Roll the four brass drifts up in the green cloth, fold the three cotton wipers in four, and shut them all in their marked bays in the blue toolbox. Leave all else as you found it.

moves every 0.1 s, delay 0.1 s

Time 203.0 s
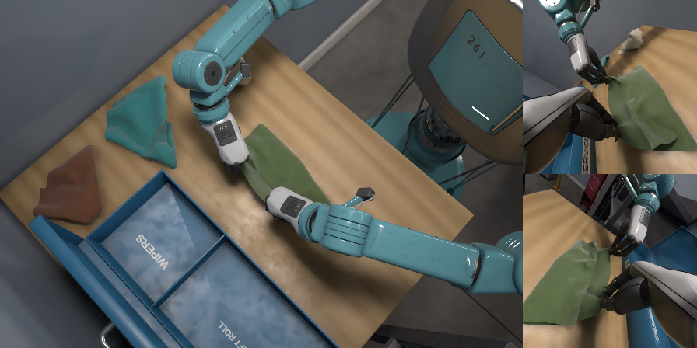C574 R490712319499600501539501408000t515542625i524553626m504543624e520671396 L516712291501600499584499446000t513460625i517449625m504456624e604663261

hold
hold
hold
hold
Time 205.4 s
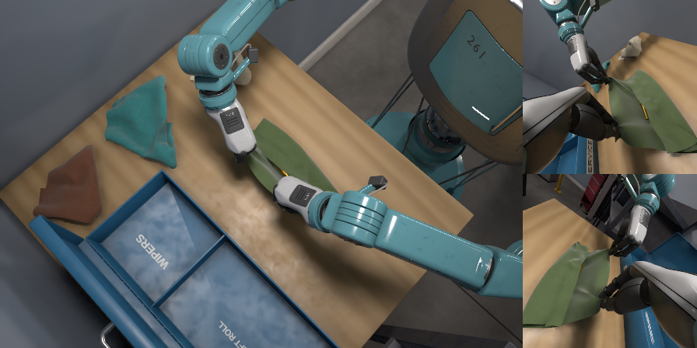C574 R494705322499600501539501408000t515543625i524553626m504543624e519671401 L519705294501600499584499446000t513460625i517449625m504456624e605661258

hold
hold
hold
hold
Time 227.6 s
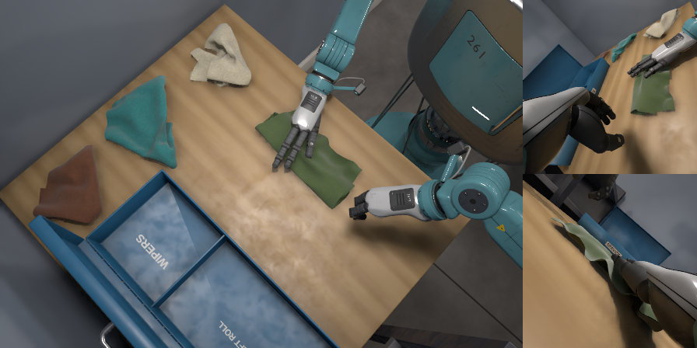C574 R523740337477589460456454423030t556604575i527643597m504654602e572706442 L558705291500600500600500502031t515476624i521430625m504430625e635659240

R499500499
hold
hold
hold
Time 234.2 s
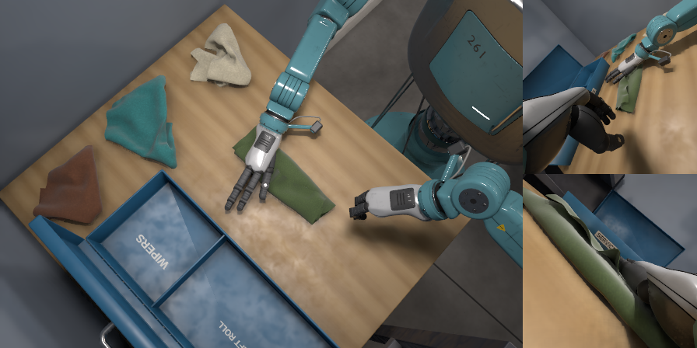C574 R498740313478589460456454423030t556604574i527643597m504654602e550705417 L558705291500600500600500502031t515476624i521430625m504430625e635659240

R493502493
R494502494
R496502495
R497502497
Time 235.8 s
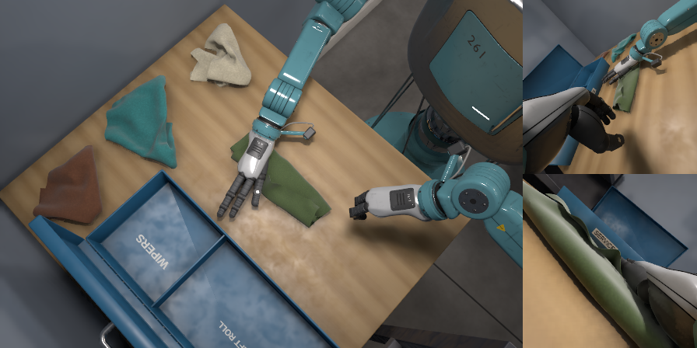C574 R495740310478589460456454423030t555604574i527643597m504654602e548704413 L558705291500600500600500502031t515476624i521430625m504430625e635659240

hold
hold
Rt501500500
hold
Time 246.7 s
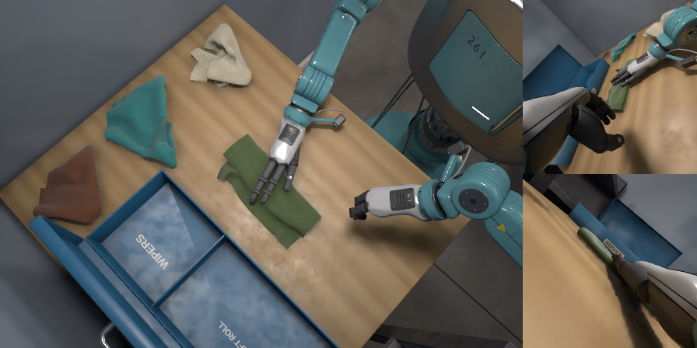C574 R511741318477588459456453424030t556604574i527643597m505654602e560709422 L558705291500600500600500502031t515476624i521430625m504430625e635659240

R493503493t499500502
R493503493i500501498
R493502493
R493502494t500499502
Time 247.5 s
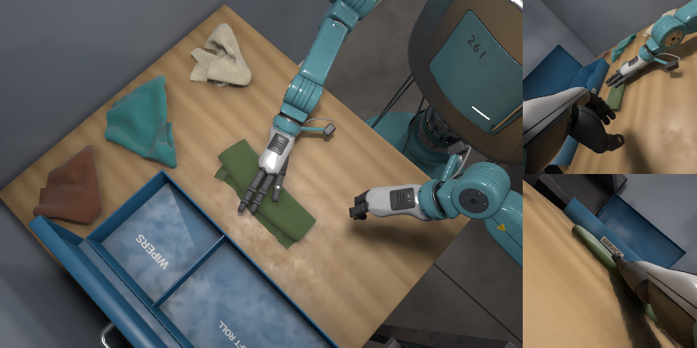C574 R505741312477588459456453423028t555604574i526641600m504654602e555708416 L558705291500600500600500502031t515476624i521430625m504430625e635659240

R493503494t501499501
R493503494
R493503493t501499501i500503497
R493503493
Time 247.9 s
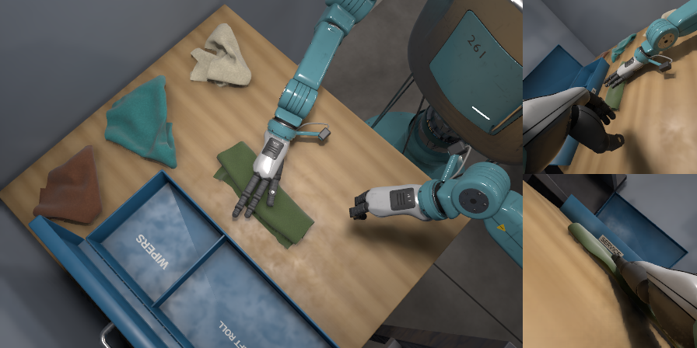C574 R502740310477588459456453423029t556604574i527641600m504654602e553707413 L558705291500600500600500502031t515476624i521430625m504430625e635659240

R493502493i500503496
R494503494i500502497
R495503495i500501499
R496502496i500499500
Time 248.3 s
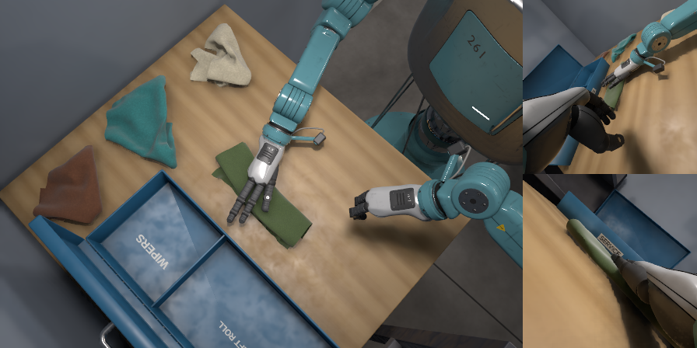C574 R500740307477589459456453423030t556604575i527644596m505654602e551706410 L558705291500600500600500502031t515476624i521430625m504430625e635659240

R497503497i500499501
R498503499
hold
Rt500500499
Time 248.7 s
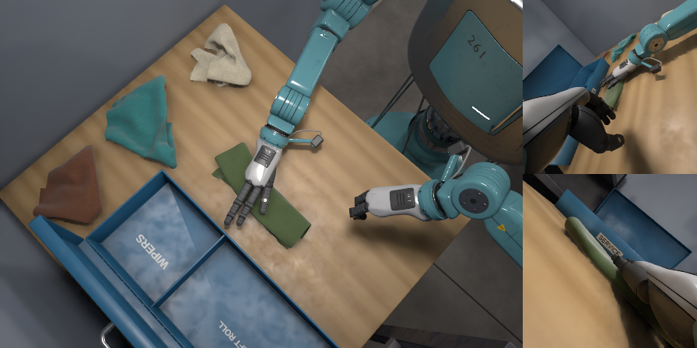C574 R499740306477589460456454423030t556603575i527644597m504654602e551705410 L558705291500600500600500502031t515476624i521430625m504430625e635659240

hold
hold
hold
hold
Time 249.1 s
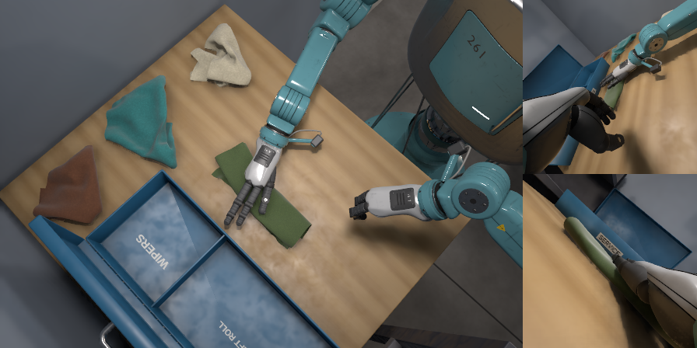C574 R499740306477589460456454423030t555604574i527644597m505654602e550705410 L558705291500600500600500502031t515476624i521430625m504430625e635659240

hold
R500497500
R501494502
R502490506
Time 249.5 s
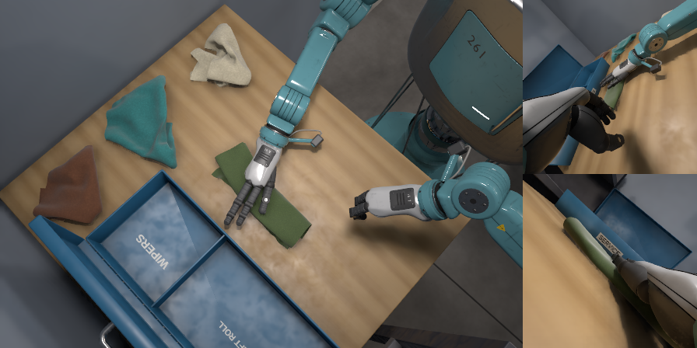C574 R499740306477589460456454423030t556603574i527644597m505654602e551705410 L558705291500600500600500502031t515476624i521430625m504430625e635659240

R504488512 L500500500
R506490516
R506494518
R507498519
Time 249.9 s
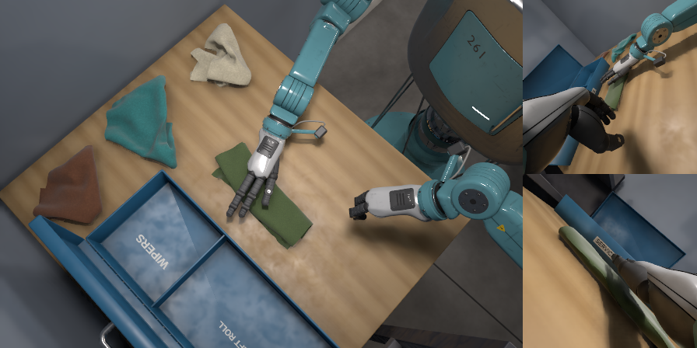C574 R501735312477589460456454423030t556603574i527644597m505654602e552706417 L558705291500600500600500502031t515476624i521430625m504430625e635659240

R507501519
R508503519
R508505518
R506509514
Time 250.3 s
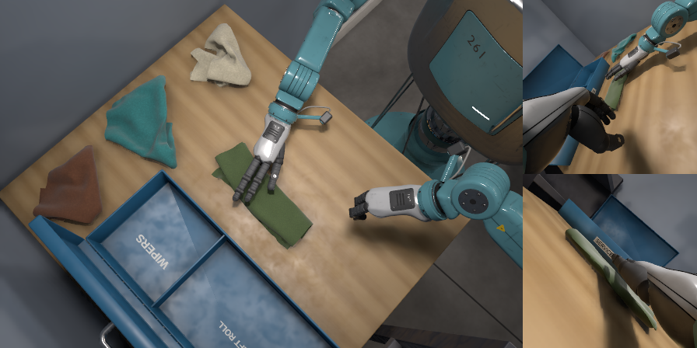C574 R504736320477589460456454423030t556603574i527644597m505654602e555706425 L558705291500600500600500502031t515476624i521430625m504430625e635659240

R504511510
R502511506
R502508504
R501504502
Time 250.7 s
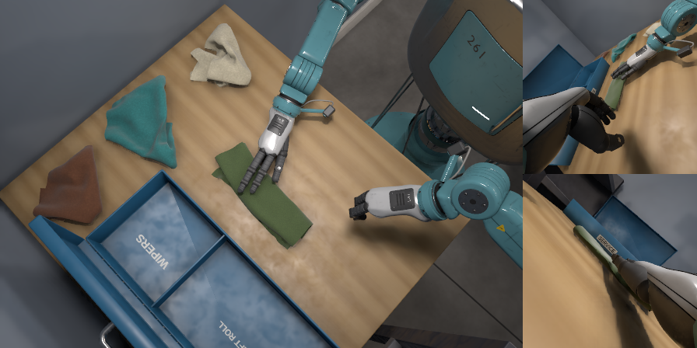C574 R506740324477589460456454423030t556603574i527644597m504654602e557706428 L558705291500600500600500502031t515476624i521430625m504430625e635659240

hold
hold
hold
Rm500499500
hold
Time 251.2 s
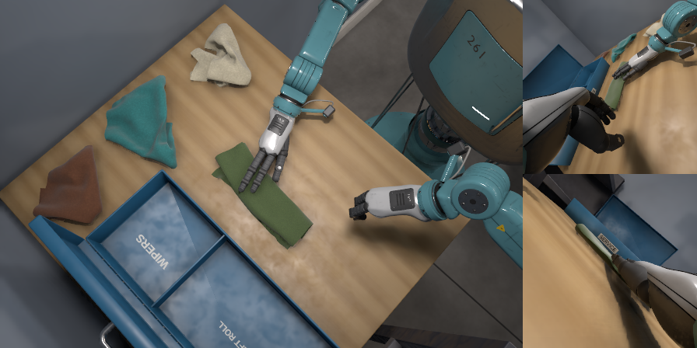C574 R506740324477589460456454423030t556603574i527644597m505654602e557706428 L558705291500600500600500502031t515476624i521430625m504430625e635659240

hold
R501500499
hold
R500501500
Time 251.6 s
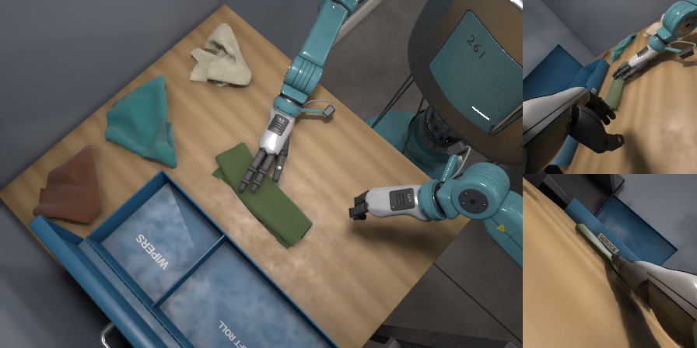C574 R506740324477589460456454423030t556603574i527644597m504653601e557706428 L558705291500600500600500502031t515476624i521430625m504430625e635659240

Rm500500501
R500502500
R499502499
R498501498
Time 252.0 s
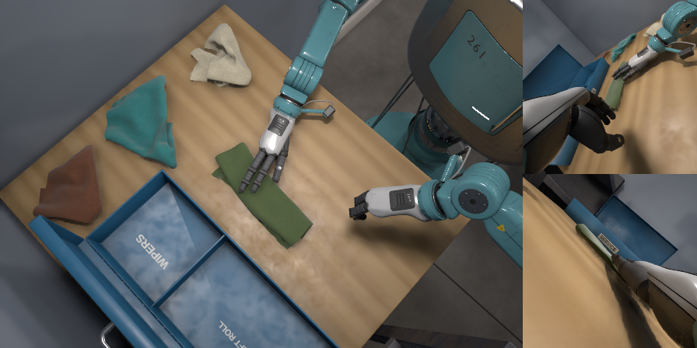C574 R506741324477589460456454423031t556603574i527644596m504654601e557706428 L558705291500600500600500502031t515476624i521430625m504430625e635659240

R497501496
R495502494i500499501m500499501
R494502494
R494501493i500498502
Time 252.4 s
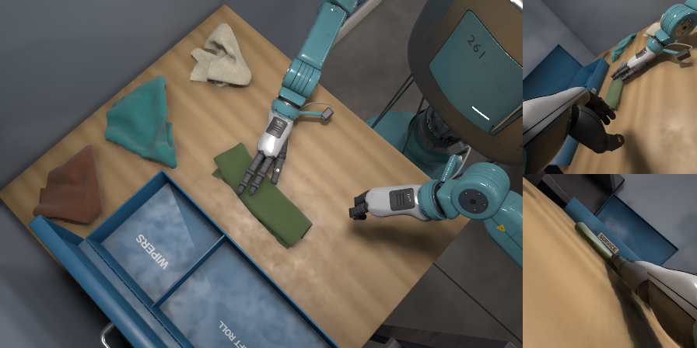C574 R504741322477589460456454423031t556603574i527644596m504654602e555706425 L558705291500600500600500502031t515476624i521430625m504430625e635659240

R494501493
R494502493
R493502493t500501500i499498503
R493502493501500500500
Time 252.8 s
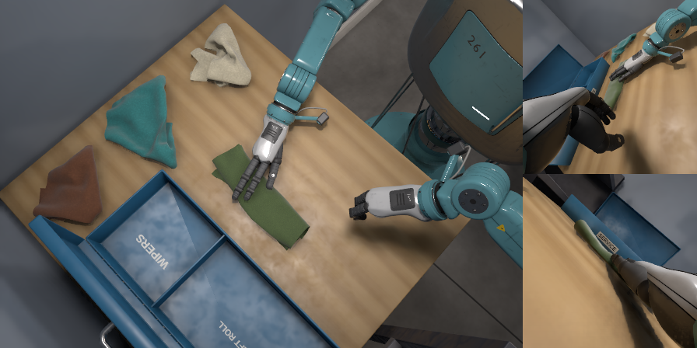C574 R502741319477588459456453423030t556604574i527644596m504653602e553706422 L558705291500600500600500502031t515476624i521430625m504430625e635659240

R493502493
R493502493t499500501i499497503
R493503493
R493503493t499499502
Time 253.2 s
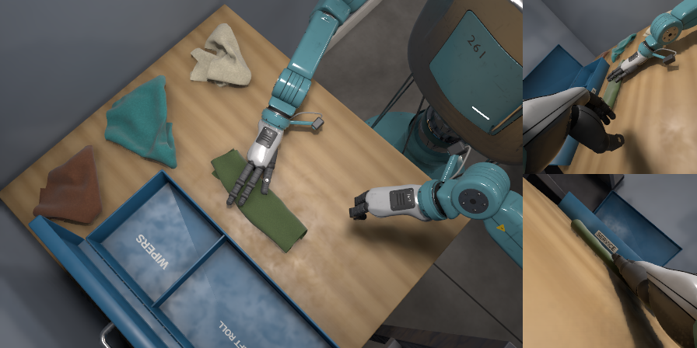C574 R499741316477588459456453423028t556605573i526643598m504653602e551705419 L558705291500600500600500502031t515476624i521430625m504430625e635659240

R494502493
R493502493
R493503494t500499503i501501499
R494503495i501502498
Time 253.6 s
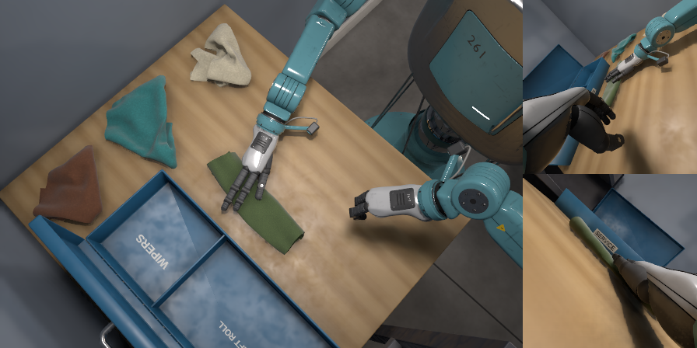C574 R496741313477588459456453423028t555605573i526641599m504653602e548704416 L558705291500600500600500502031t515476624i521430625m504430625e635659240

R495503496
R496503496t501498502
hold
Rt501498502
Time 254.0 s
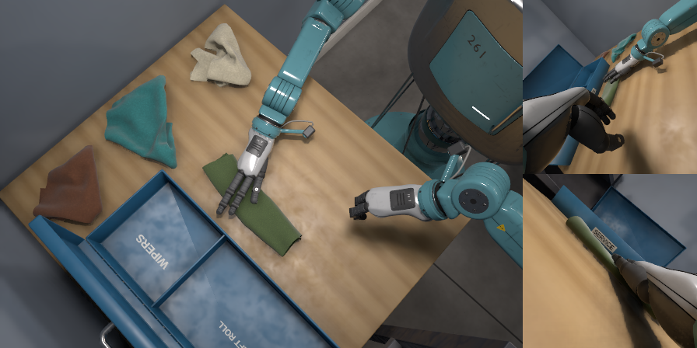C574 R494741311477588459456453423029t555604574i527643597m504653602e547703414 L558705291500600500600500502031t515476624i521430625m504430625e635659240

hold
hold
Rt501499502
hold
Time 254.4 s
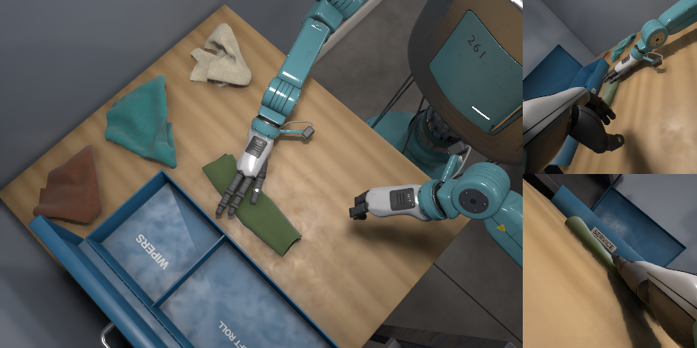C574 R494741311477588459456453423030t555604574i527643597m504653602e547703414 L558705291500600500600500502031t515476624i521430625m504430625e635659240

hold
hold
R500496501501500500500
R501491501t501498502
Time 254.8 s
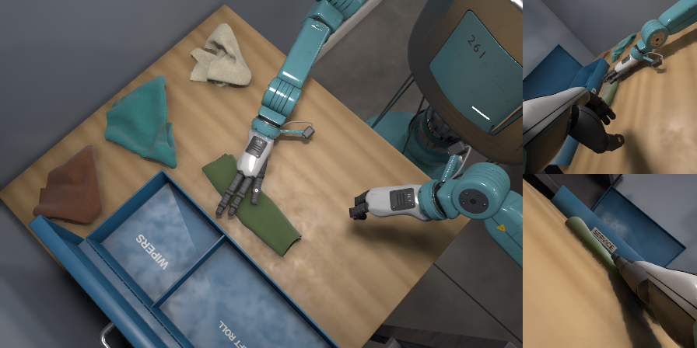C574 R494740311477588459456453423030t556604575i527643597m504653602e547703414 L558705291500600500600500502031t515476624i521430625m504430625e635659240

R502482499502501500500t501499501
R503475497503502500500t500501499
R505471493503504499500
R506472491504507498500
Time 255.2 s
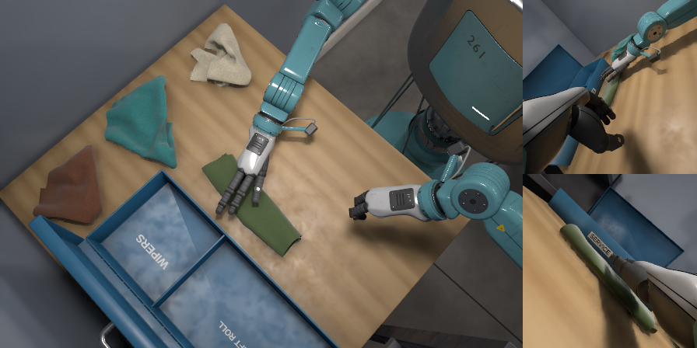C574 R495732311477590463454456423031t557603576i527643597m504653602e547703413 L558705291500600500600500502031t515476624i521430625m504430625e635659240

R506472490505508497500t499501499
R504472490506508496500
R503475491506508496500
R503479492506507496500
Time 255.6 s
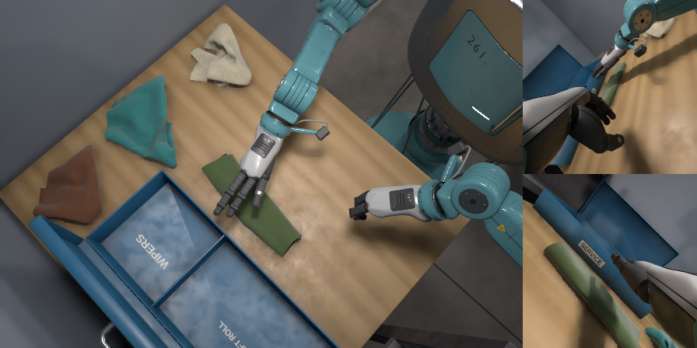C574 R498721307478593472443464426029t556604575i527643597m504653602e548703402 L558705291500600500600500502031t515476624i521430625m504430625e635659240

R502484493505505497500
R501489495503504498500
R501495497
hold
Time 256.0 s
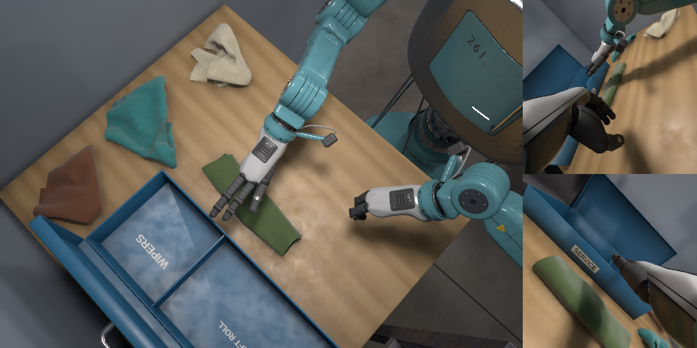C574 R498715305480596479437471428029t556604574i527643597m504653602e547702396 L558705291500600500600500502031t515476624i521430625m504430625e635659240

R500500500500500500500
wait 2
Rt510492504i499495505m500498502
Rt523467520i497485515m500488510
Rt515437538i496476520m500471519
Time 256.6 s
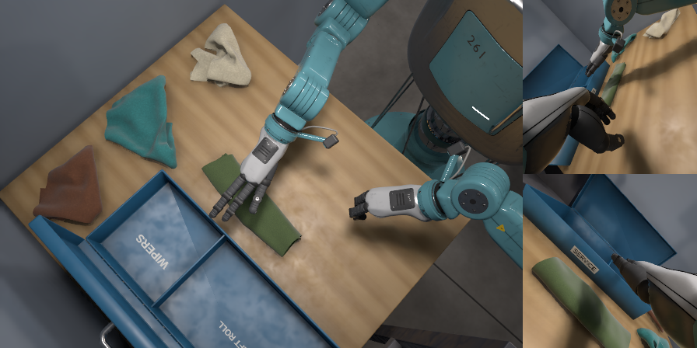C574 R498715305480596479437471428031t560601577i526641599m504652603e547702396 L558705291500600500600500502031t515476624i521430625m504430625e635659240

Rt482413546i495469522m500467518
Rt442411532m500468512
Rt448440515i498485508m500478506
Rt463467500
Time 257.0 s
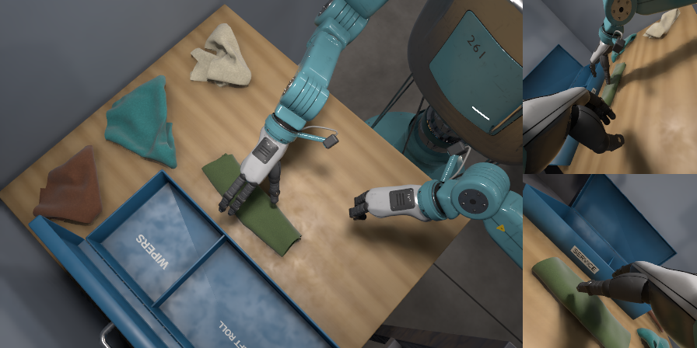C574 R498715305480596479437471428089t541508626i521610622m505614624e547702396 L558705291500600500600500502031t515476624i521430625m504430625e635659240

hold
R500500500500500499500t492495498
R499500498502501498500e494495497
R498500496504502496500i501500500e490491493
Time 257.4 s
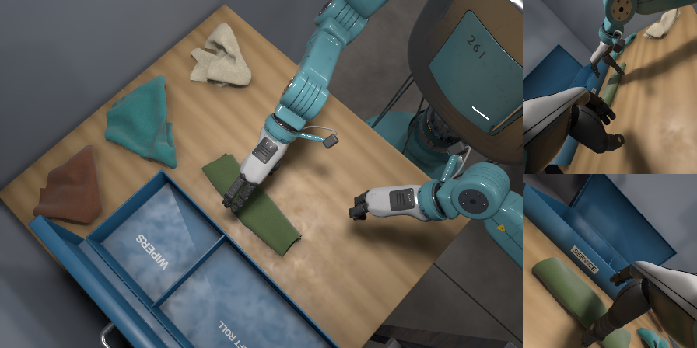C574 R498715305481596479436472428096t516488623i521604625m505606626e546701396 L558705291500600500600500502031t515476624i521430625m504430625e635659240

R497500495506503494500t499501501i500501500m500499500e485487488
R497499493507504493500t500502501i500499500m500497500e483483485
R496499493508505492500e482480483
R496499493508505491500t500503501e483478483
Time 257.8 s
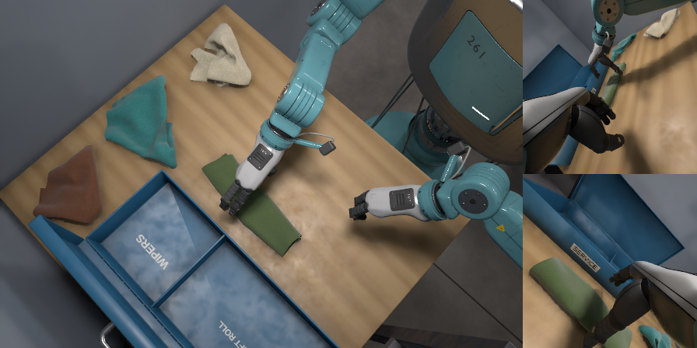C574 R497715303488599489431484430096t515489623i521603625m505604626e539694390 L558705291500600500600500502031t515476624i521430625m504430625e635659240

R497499494507505492500i500498501e484479485
R497499494506504493500t500507502i500495502m500498500e487481487
R498500496504503495500t500501500i500499500m500499499e492486489
R499499497503502496500i500501500m500499500
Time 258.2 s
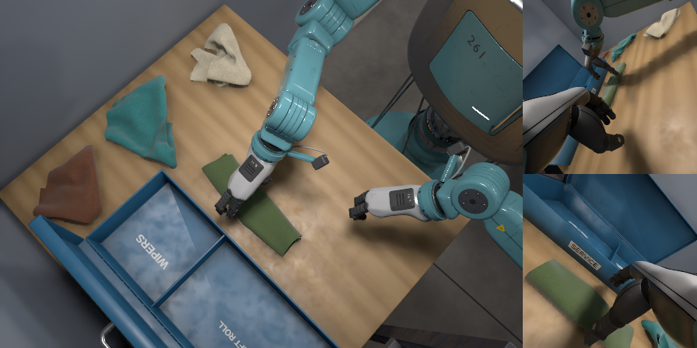C574 R496715300499600499425499434093t515493625i521600626m505603626e534686384 L558705291500600500600500502031t515476624i521430625m504430625e635659240

hold
hold
Rt500499500
hold
hold
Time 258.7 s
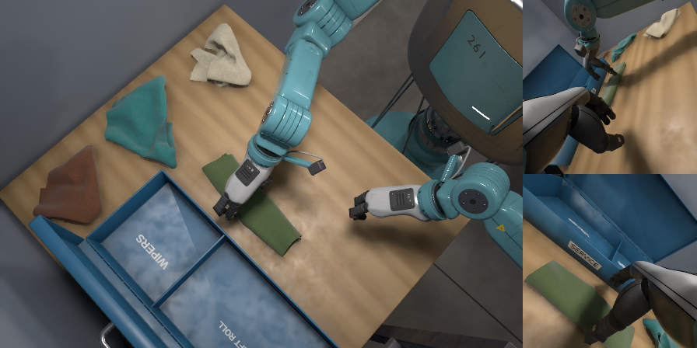C574 R496714300502600501424502435096t515491624i521602625m505602626e533685383 L558705291500600500600500502031t515476624i521430625m504430625e635659240

R499503500
R499506500
R500509500
R500511500
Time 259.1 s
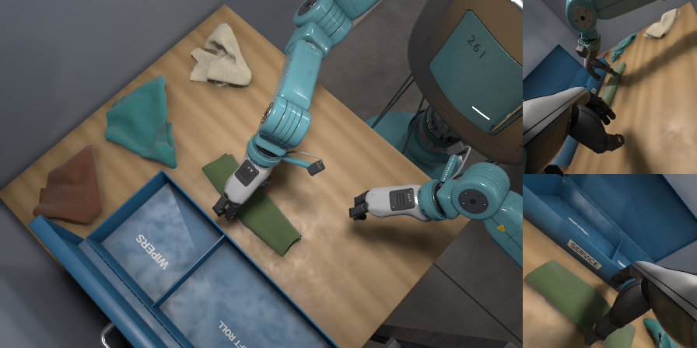C574 R496716300502600501424502435096t515492624i521602625m505602626e534686383 L558705291500600500600500502031t515476624i521430625m504430625e635659240

R500512500
R500512500
R500512500500500501500
R499512500
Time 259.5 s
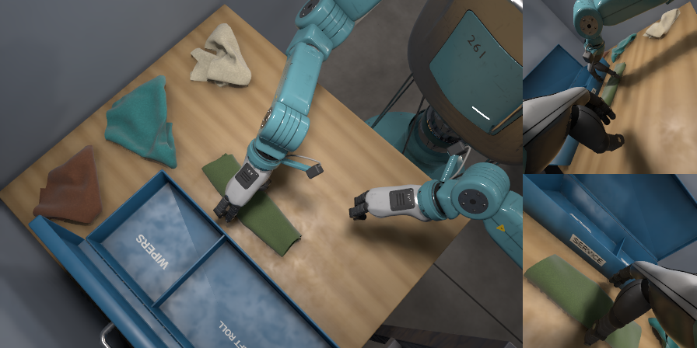C574 R496721300502600501424502435096t515492624i521602625m505602626e535688384 L558705291500600500600500502031t515476624i521430625m504430625e635659240

R499511500
R500509500
R500507500
R500505500
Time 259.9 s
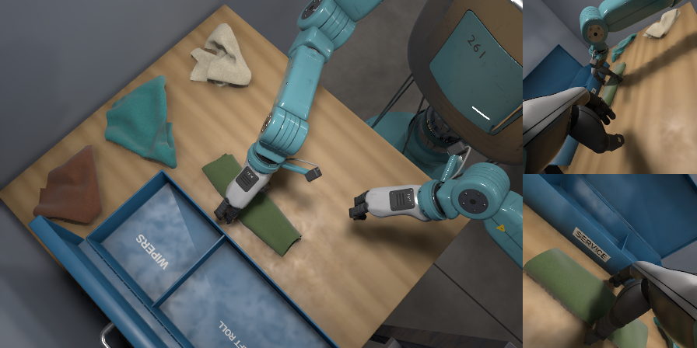C574 R496725300501600501424502435096t515492624i521602625m505602626e536689384 L558705291500600500600500502031t515476624i521430625m504430625e635659240

hold
hold
hold
R500501500
R500502501
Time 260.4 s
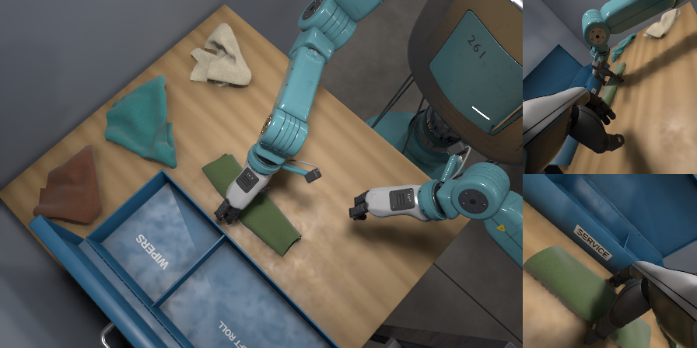C574 R496726300501600501424502435096t515492624i521602625m505602626e536689384 L558705291500600500600500502031t515476624i521430625m504430625e635659240

R500504501
R500504500
R500504500m499500500
R500505501
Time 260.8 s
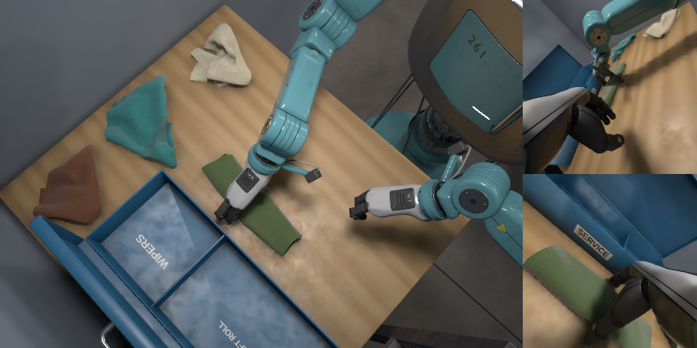C574 R496727300500600501424501435095t515492624i521602625m504602625e537689384 L558705291500600500600500502031t515476624i521430625m504430625e635659240

Rt500505500i500496500m500495500
hold
R500504501t500505500i500496500m500494500
Rt500504500i500496500
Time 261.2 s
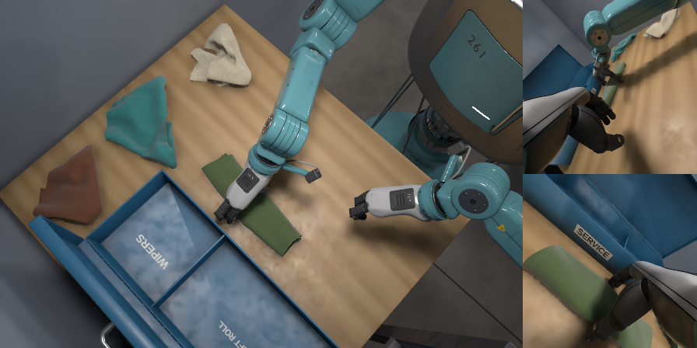C574 R496727300500600500424500435088t515497624i521598626m504601625e537690384 L558705291500600500600500502031t515476624i521430625m504430625e635659240

Rt500505500i500496500m500494501
Rt500505500i500496500m500493501
Rt500505500i500496500
Rt500505500i500496500
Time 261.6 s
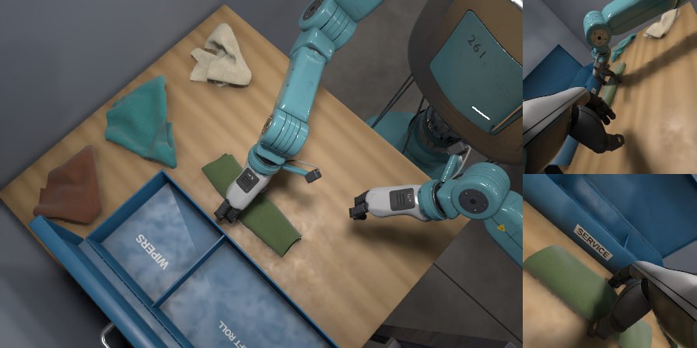C574 R496727300500600500424500435080t515501624i521593626m504598625e537690384 L558705291500600500600500502031t515476624i521430625m504430625e635659240

Rt500505500i500496500
Rt500505500i500496500m500494501
Rt500505500i500496500m500494500
Rt500505500i500496500
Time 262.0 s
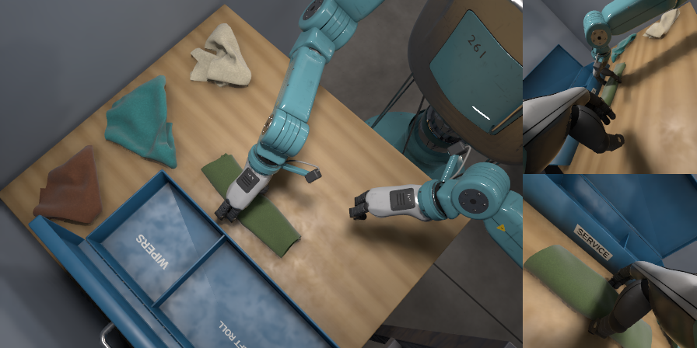C574 R496727300500600500424500435074t516504624i521589625m504597625e537690384 L558705291500600500600500502031t515476624i521430625m504430625e635659240

Rt499505500i500496500
Rt499505500i500495500m500494500
Rt499505500
R500505501t500505500i500495500m500495501
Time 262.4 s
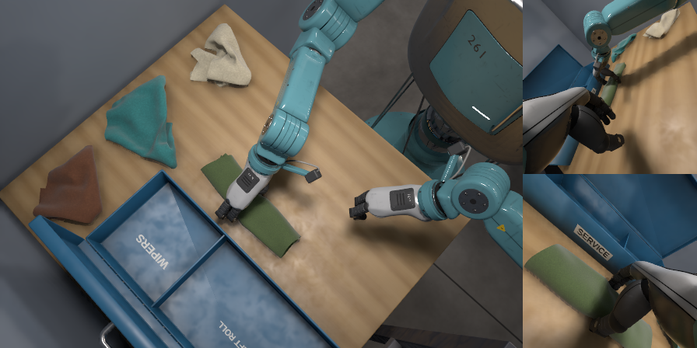C574 R496727300500600500424500435068t515506624i521588625m504591625e537690384 L558705291500600500600500502031t515476624i521430625m504430625e635659240

Rt500505500i500495500m500495501
R500505502501500499500t500505500i500494500m500495500
Ri500495500m500495500
Rt499505500i500495500
